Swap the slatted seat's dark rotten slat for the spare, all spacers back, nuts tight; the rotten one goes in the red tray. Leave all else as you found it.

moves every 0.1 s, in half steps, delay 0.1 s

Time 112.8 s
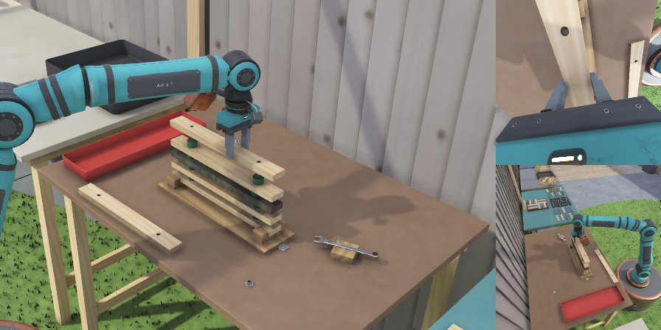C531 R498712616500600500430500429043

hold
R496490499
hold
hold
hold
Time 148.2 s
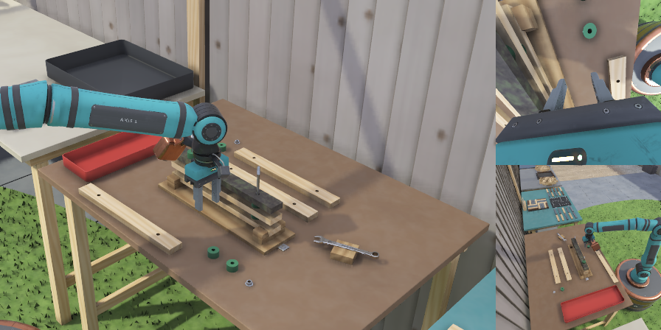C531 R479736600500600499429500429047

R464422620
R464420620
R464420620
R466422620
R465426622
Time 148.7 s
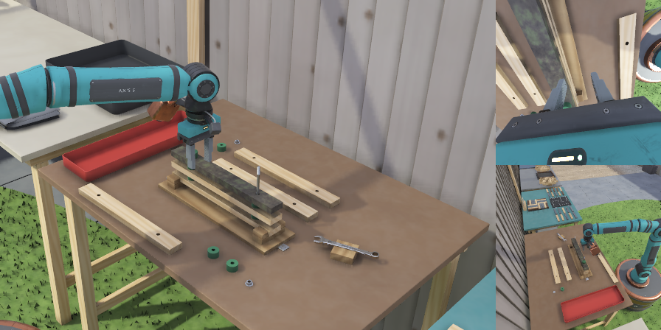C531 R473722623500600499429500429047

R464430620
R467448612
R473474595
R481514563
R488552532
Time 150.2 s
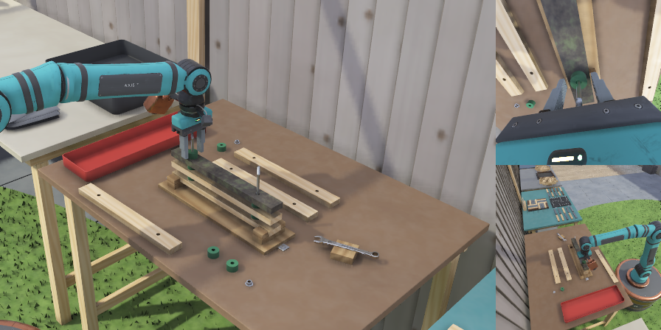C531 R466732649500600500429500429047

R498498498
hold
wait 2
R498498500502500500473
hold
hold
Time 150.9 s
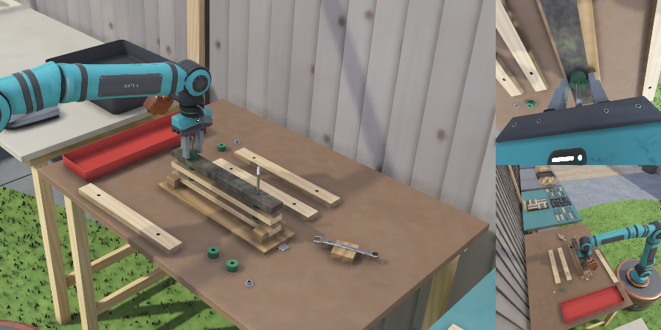C531 R466733648500600500429500429029

hold
R496488499
R496472499
R496448499
R498424498
R498408500
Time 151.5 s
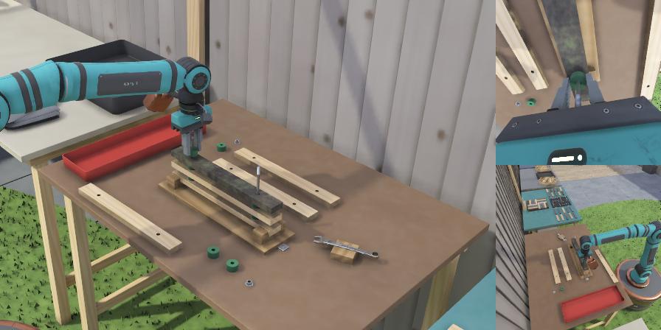C531 R466729648500600500429500429029

R498400500
R498400500
R498404500
R499424510
R500458528
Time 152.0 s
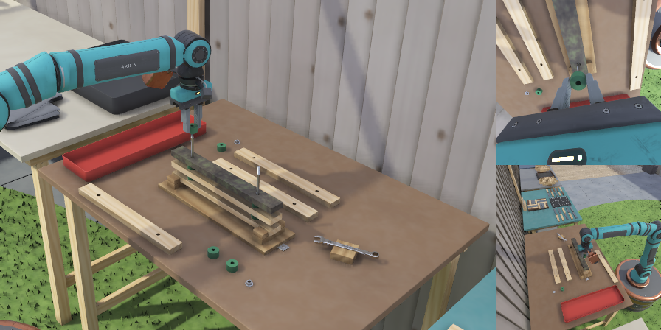C531 R466710649500600501429501429029

R502504554
R503546578
R503574591
R504592598
R504598598
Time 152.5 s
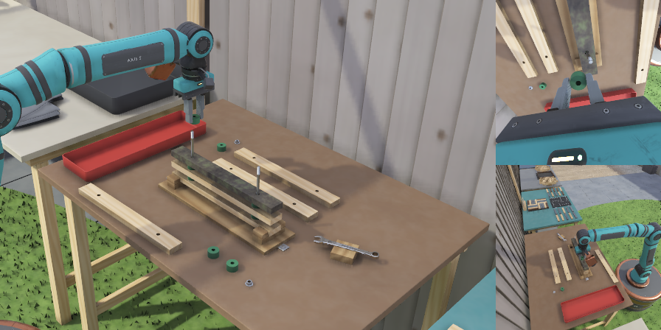C531 R468713662500600500429500429029

R504602598
R503602596
R503602596
R505602594
R505604592500498500500
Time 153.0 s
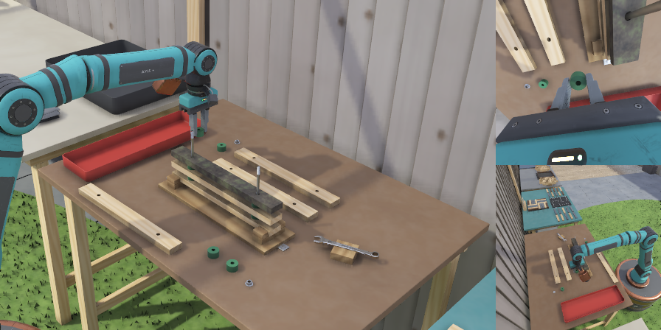C531 R469733680500600500429500429029

R504604584
R502602574
R502590554
R500570532
R500548514
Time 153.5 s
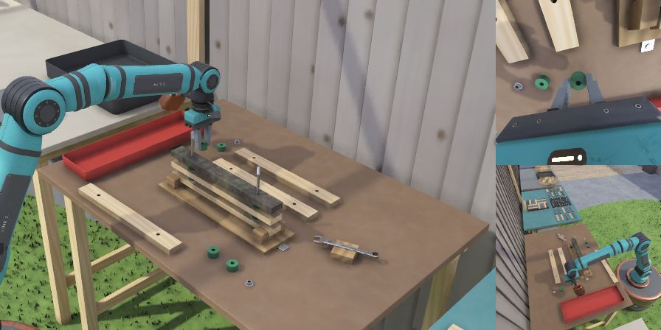C531 R471756698500600499430500429029

R497530505
R498520500
R498512498
R498506498
hold
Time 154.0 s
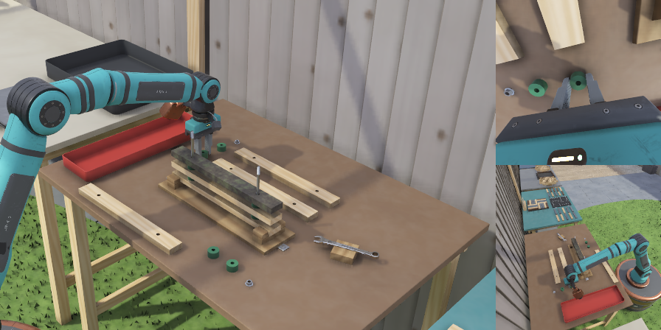C531 R471762699500600500430500429029

hold
hold
R498496500500500500518
hold
hold
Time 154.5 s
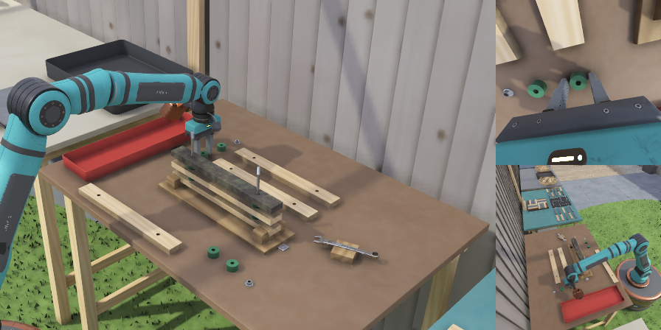C531 R471762699500600500430500429047

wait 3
R498482498
R499462496
R502430488
R506406473
R515394447
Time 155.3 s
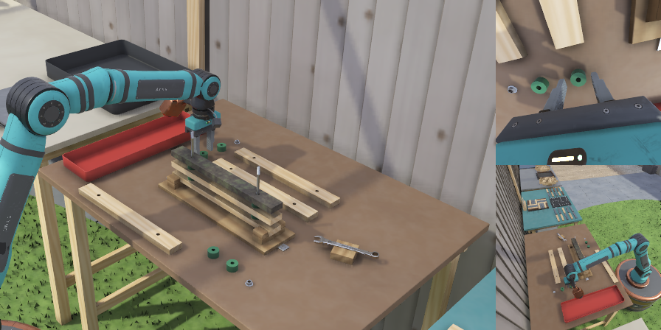C531 R471758698500600500430500429047

R526396424
R535410400
R539426388
R541438377
R541450373500500500515
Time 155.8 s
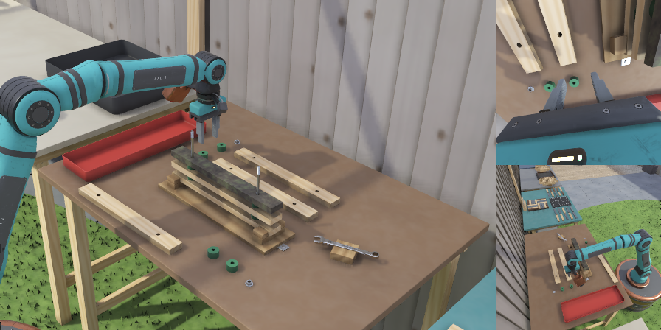C531 R476739683500600500430500429047

R543458371
R544466369
R544470367
R544474365
R544478365
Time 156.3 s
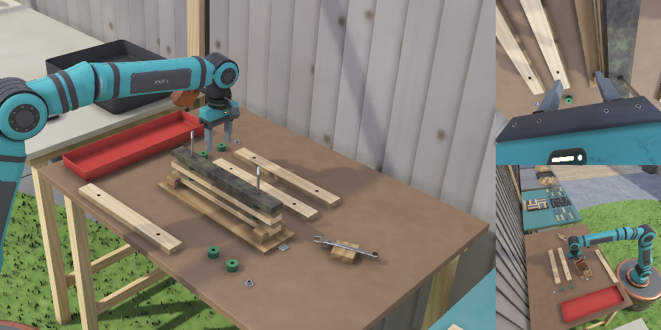C531 R485730656500600501430500429062

R544482365
R546490366
R544496369
R538514384
R529530407
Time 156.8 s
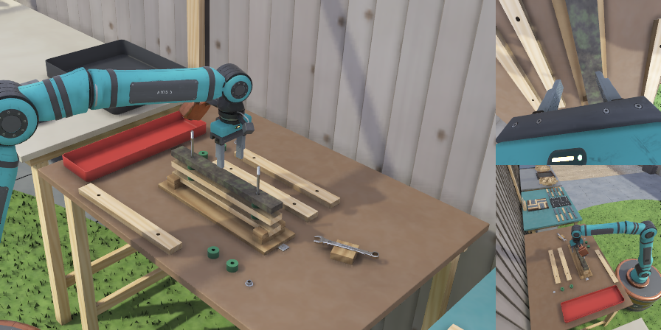C531 R495728629500600501430500429062

R518540441
R508542471
R501534490
R498524498
R496514501
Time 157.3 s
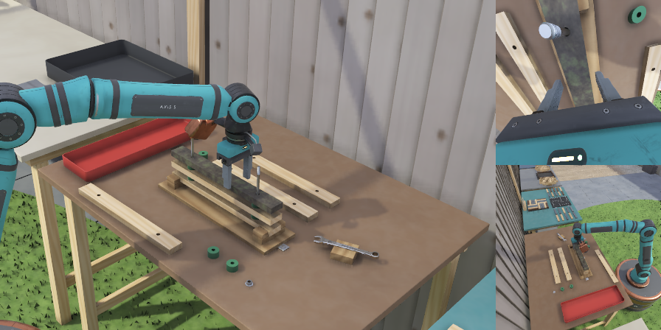C531 R499736616500600500430500429062

R496508501
hold
hold
hold
R498496500500502500473
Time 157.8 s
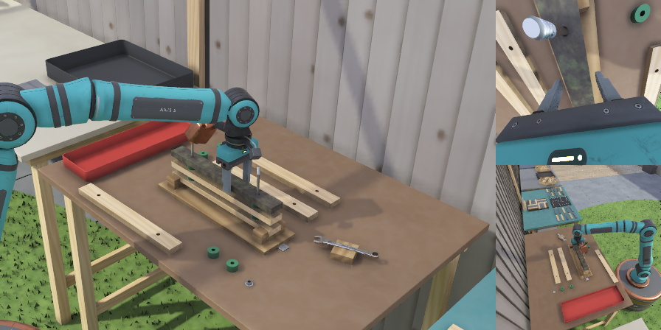C531 R499738616500600500430500429062

hold
hold
hold
R498494498
R498482498
R498464498
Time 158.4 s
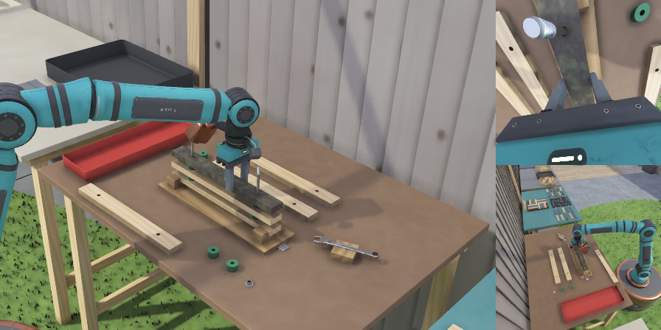C531 R499737616500600500429500429043

R498444498
R498430500
R498424500
R498422500
R496422499
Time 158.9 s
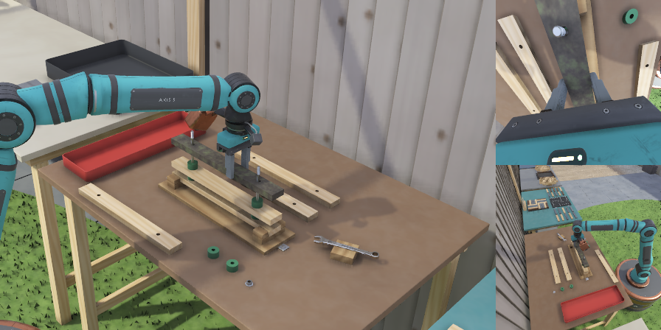C531 R499726616500600500429500429043

R496424499
R498432498
R498444500
R498460500
R498472500
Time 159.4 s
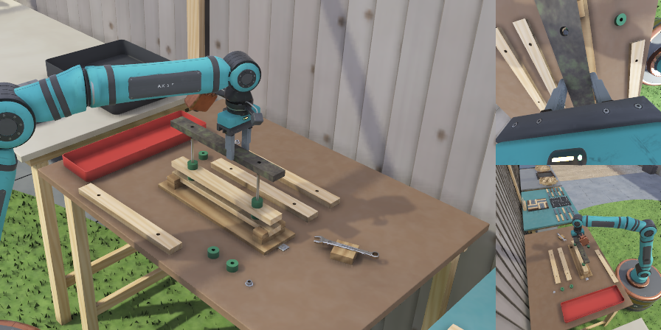C531 R499712616500600500429500429043

R496480501
R498486498
hold
R498494498
hold
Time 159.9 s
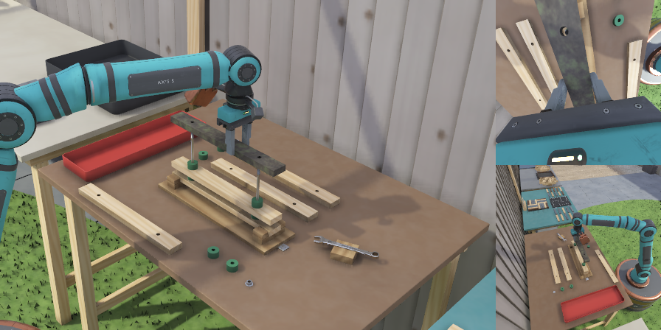C531 R499710616500600500429500429043

hold
R491482505
R484470512
R458462534500506500500
R435466556500516500500
R412478577500528500500
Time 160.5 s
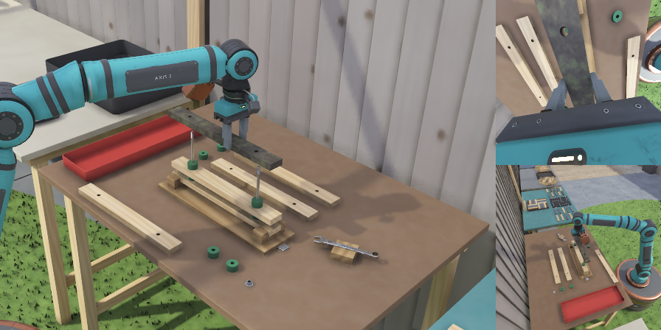C531 R495706619500600500428500431043

R399488589502538500500
R394498594502544500500
R394502596502548500500
R392506596502548500500
R394508596502550502500
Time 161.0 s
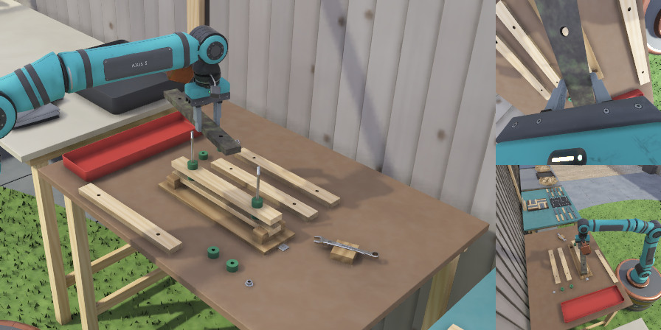C531 R474705640500600500410500457043

R392510594502550502500
R392512594502550502500
R392516596500550500500
R394516596500548500500
R394520594502548500500
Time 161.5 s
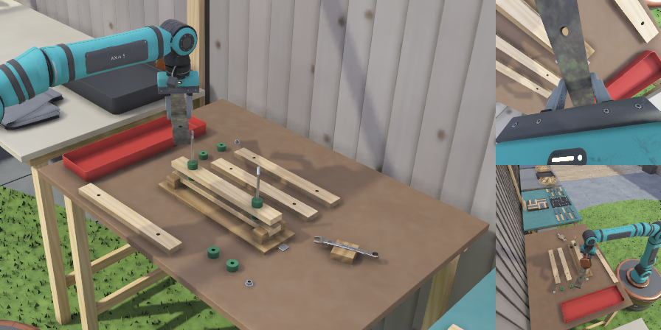C531 R455708658500600499401500489043

R396524593502548500500
R396528591502550500500
R396534591502550502500
R398540591502550502500
R401546589502550500500
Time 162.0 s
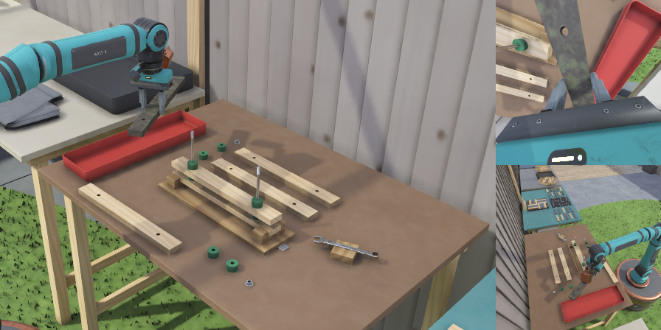C531 R434714678500600500403500524043

R405556586500550500500
R408564581500550500500
R415578574502548500500
R425590567502546500500
R441598553502538500500
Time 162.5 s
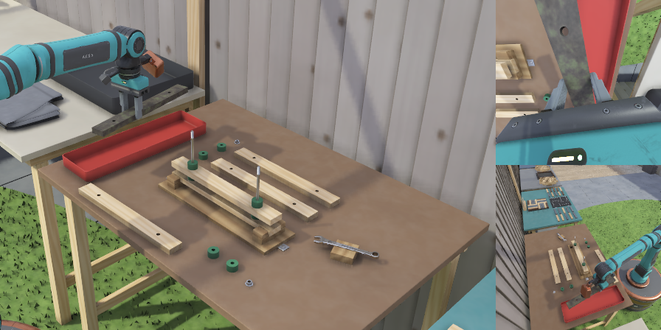C531 R414730697500600500420500559043

R457596536500528502500
R473580520500516500500
R487558508502508500500
R494538503502504500500
R498522500
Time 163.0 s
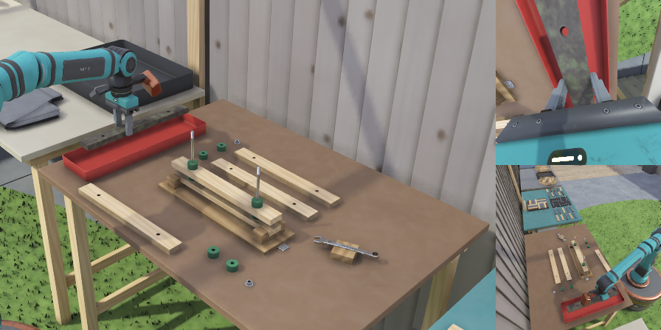C531 R408746702500600500428500570043

R500514500
R500508498
hold
hold
hold
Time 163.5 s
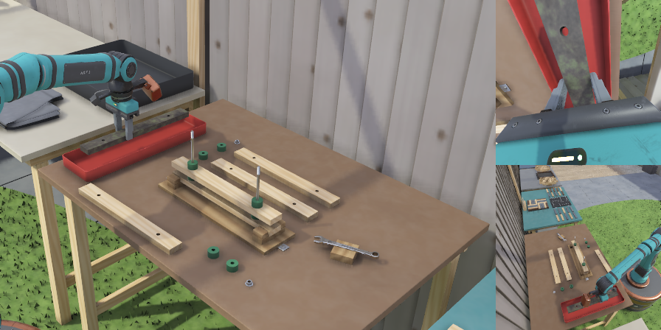C531 R408748702500600500428500570043

hold
hold
hold
R502496498
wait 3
R502510500
R504526499
R506548501
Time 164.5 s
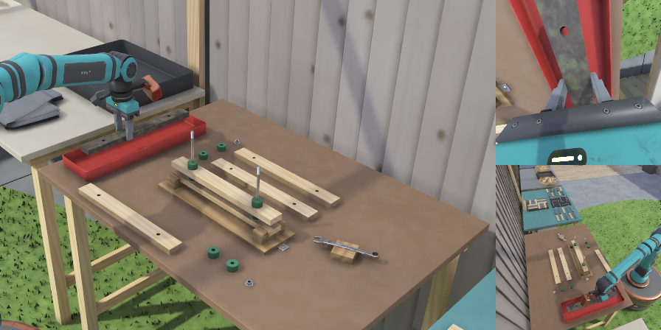C531 R408750702500600500428500570043

R506558499500502498500
R504554499
R500540498
R500526498
R500518498
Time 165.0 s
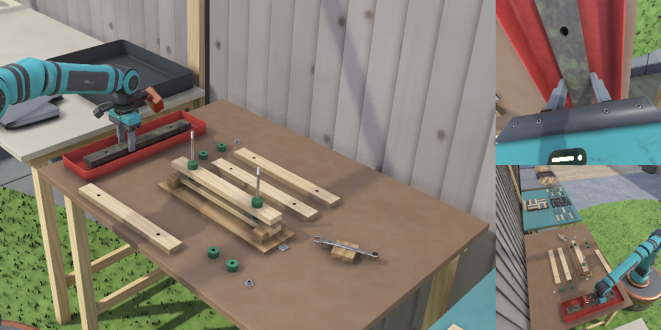C531 R409759702500600500429501570043

R500512498
hold
hold
R500498498
hold
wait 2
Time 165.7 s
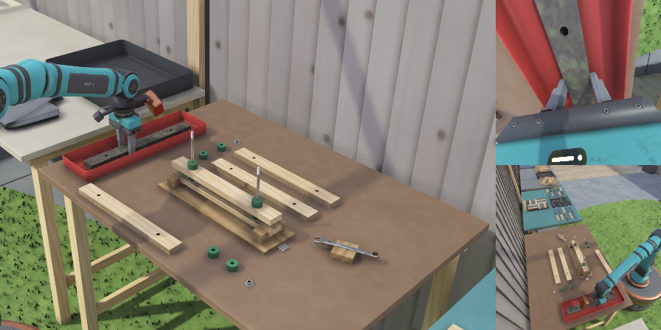C531 R409762702501600500429500570043

R500498498500500502513
hold
hold
hold
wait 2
R498482498
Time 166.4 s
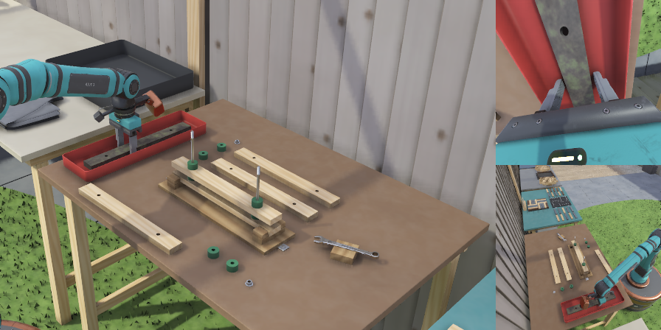C531 R409762702500600500429500570056

R500464498
R499440496
R502426486500496500500
R510430456500486500500
R519442421500474500500
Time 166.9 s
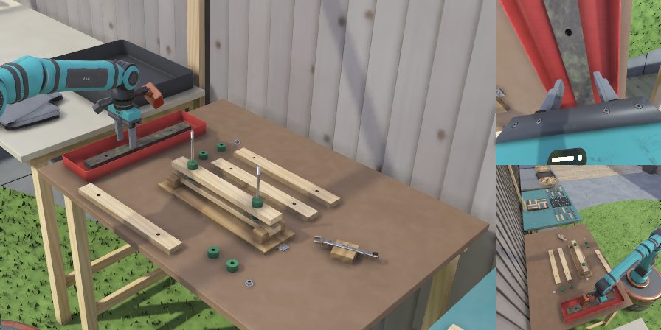C531 R409753701500600500428500570056

R529460389500458500500
R533476374500444500500
R536488366500436500500
R536494364500432500506
R536496364500432498500
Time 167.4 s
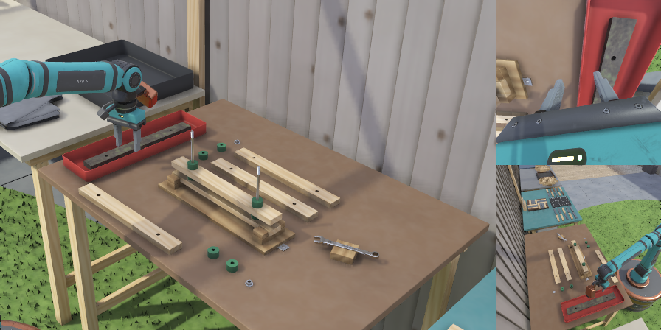C531 R415747678500600500409500541056

R534496364500432498500
R534496364500432498500
R533496362498432500500
R533496362498432500500
R534498364498432500500
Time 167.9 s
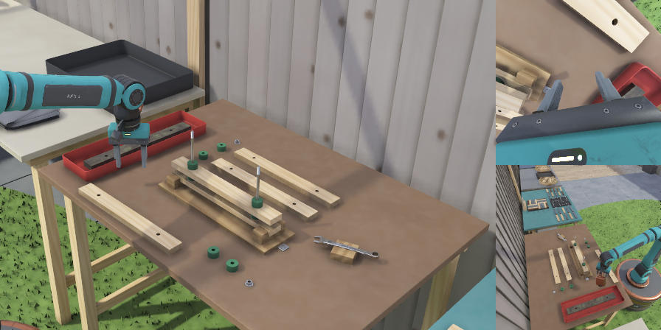C531 R423746647500600500401500489062

R534498364500432500500
R536498364500430500500
R536500364498430500500
R536504366498434498500
R531510376498444498500
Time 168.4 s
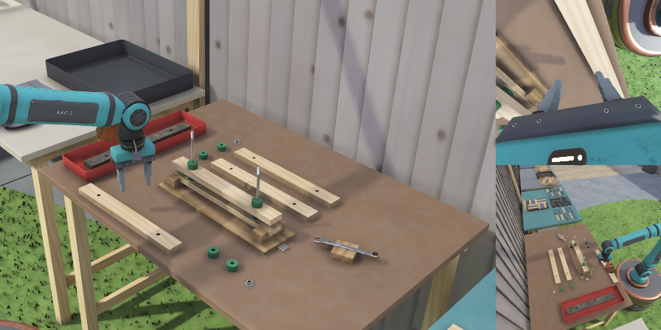C531 R430747620500600501418500443062

R527516391498456498500
R519522419498472500500
R513524446
R506522471498494500500
R502518488
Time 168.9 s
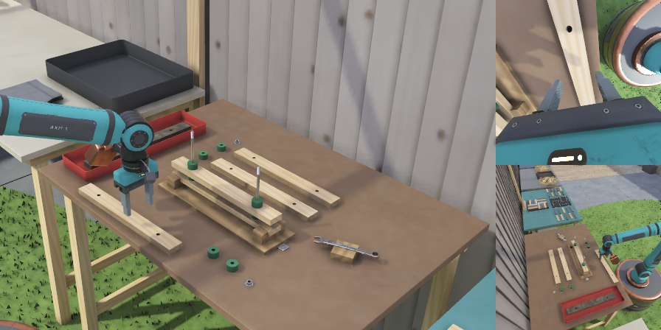C531 R434751604500600501432500427062

R499512496
R500508498
hold
hold
hold
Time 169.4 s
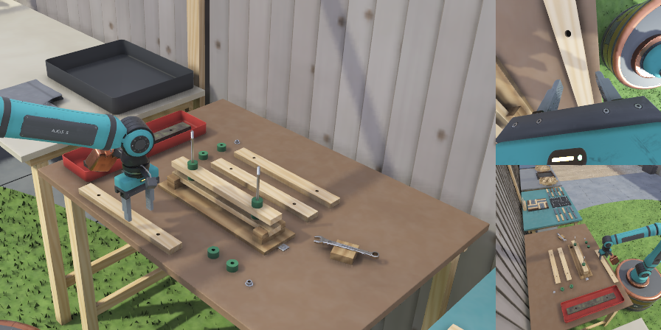C531 R434753603500600500432500427062

hold
R498498500
hold
R496500501
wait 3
R498512500
R496528503
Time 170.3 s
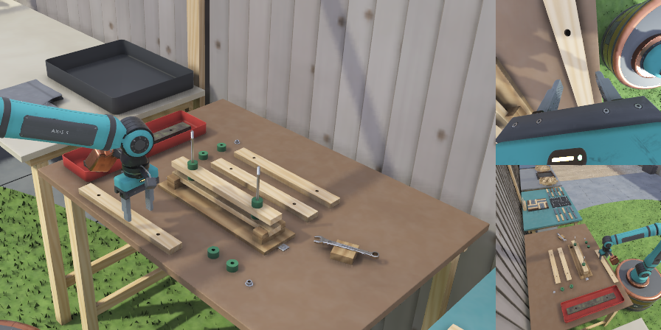C531 R434754603500600500432500427062

R496540503
R496540501
R498532500
R498522498
R498514498
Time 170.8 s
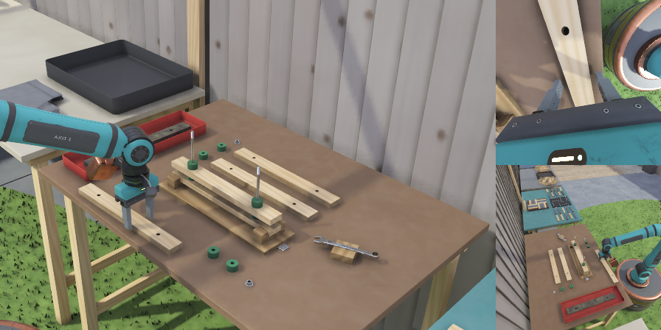C531 R434762604500600500432500427062

R498508498
R498504500
hold
hold
hold
R498498498500502500473
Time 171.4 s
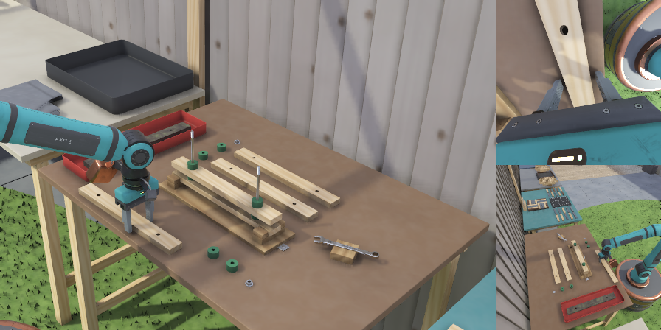C531 R434763604500600500432500427062

hold
hold
hold
R500494500
R500480500
R500458500
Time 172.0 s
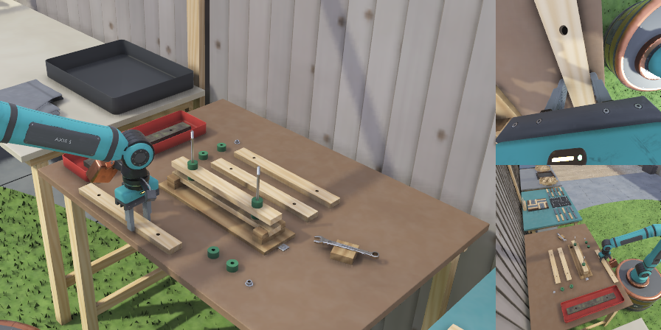C531 R434763604500600500431500427043

R502424500
R504394499
R512370502
R523360505
R538360509
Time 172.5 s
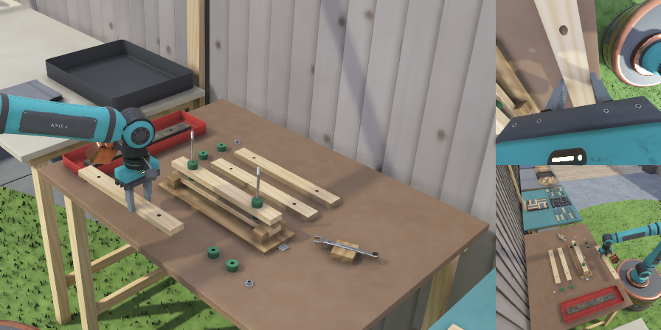C531 R435745604500600500431500427043

R550362511500502500500
R567372515
R581380517
R600398520
R614414522500502500500
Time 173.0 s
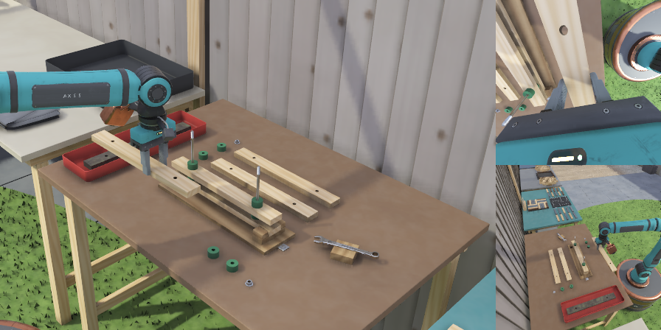C531 R448718607500600500431500428043

R625434525
R633450528500502498500
R637468529
R639480529500502498500
R633492530
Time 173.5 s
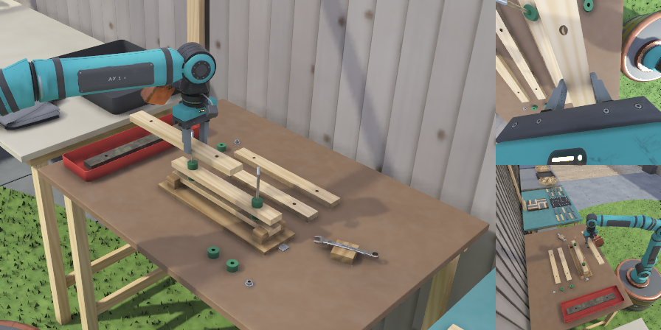C531 R474706612500600500430500429043

R621502528
R594510521
R566512513
R539512507
R521512503
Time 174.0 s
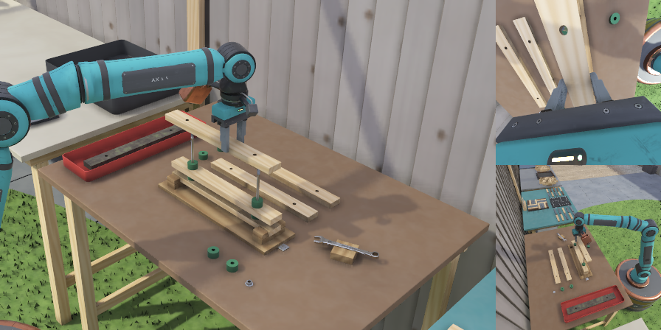C531 R496708616500600500430500429043

R508508503
R502506502
hold
hold
hold
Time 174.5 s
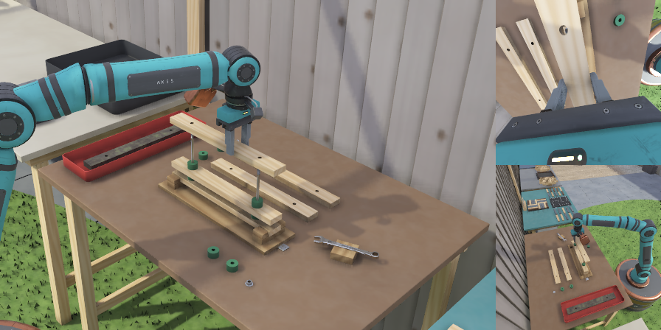C531 R498710617500600500430500429043

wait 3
R496496499
hold
hold
R496502499
R496508499
R496514499
R496514499
R498514500
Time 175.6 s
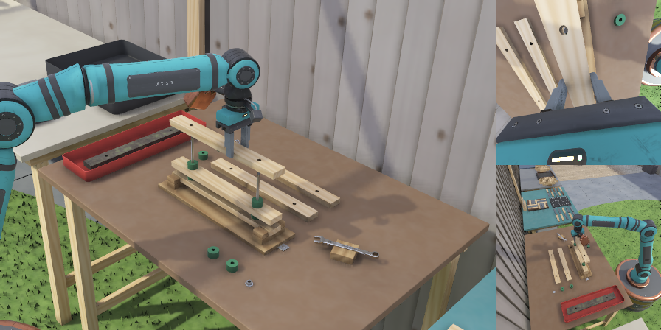C531 R498712616500600500430500429043

R498510500
R498508500
hold
R496500499
hold
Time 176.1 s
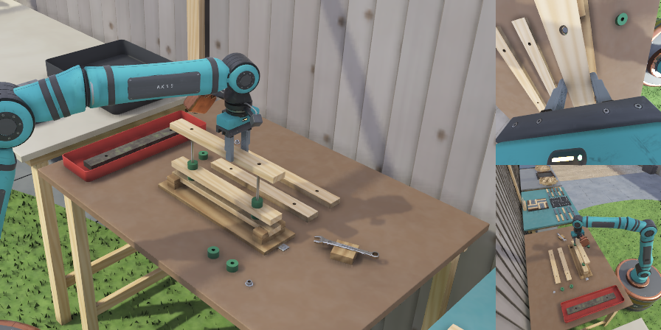C531 R498715617500600500430500429043

hold
hold
R498510500
R498528500
R498552500
R496568499
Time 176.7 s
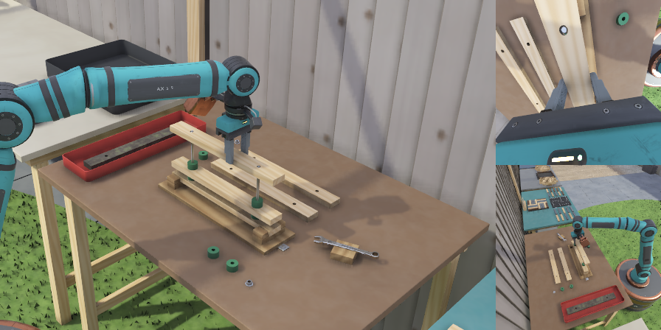C531 R498719617500600500430500429043

R496576499
R496576499
R498564498
R498548500
R498530500
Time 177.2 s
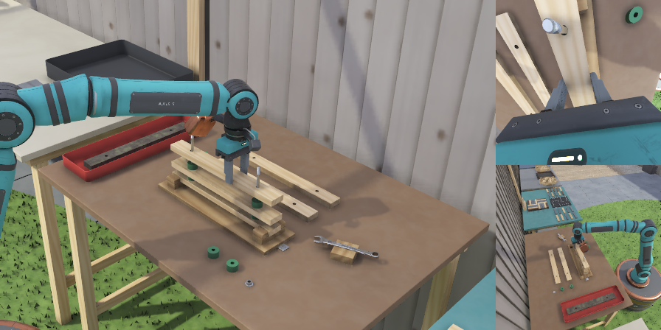C531 R498733616500600500430500429043

R496518501
R496510499
R496506499
hold
hold
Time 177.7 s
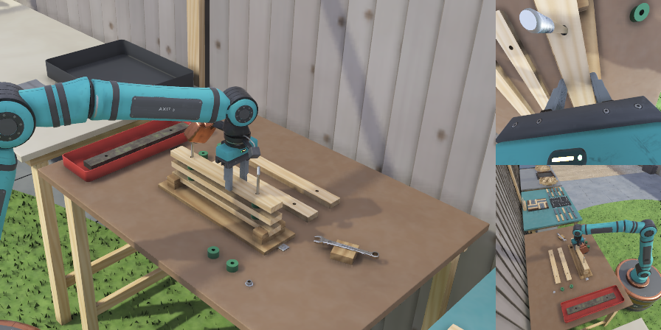C531 R498737617500600500430500429043

hold
R498498500500500500519
hold
hold
hold
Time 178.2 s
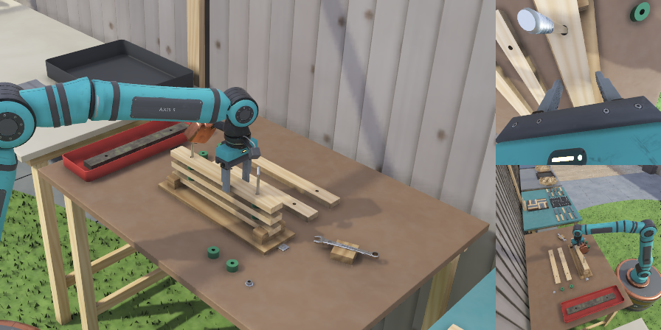C531 R498738617500600500429500429062

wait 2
R498480498
R497462494
R491444477
R483440454
R473456419
